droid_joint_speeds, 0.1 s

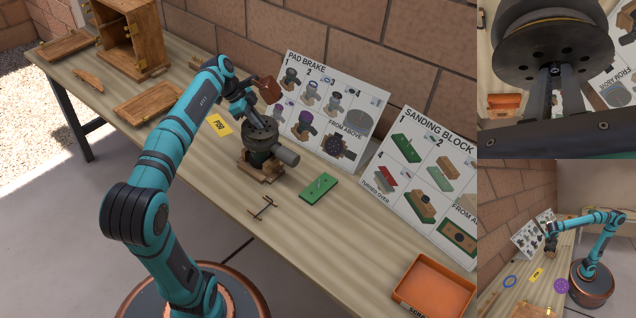R joints -21 -17 113 -35 84 93, 503 32 205, 21 -53 -82, 93 37 0, 12. Base. Camera -327 -559 1084, 54 45 -71, 60 -80 -5

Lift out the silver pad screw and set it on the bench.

[0.00, 0.00, 0.00, 0.00, 0.00, 0.00, 1.00, 0.000, 0.000, 0.00]
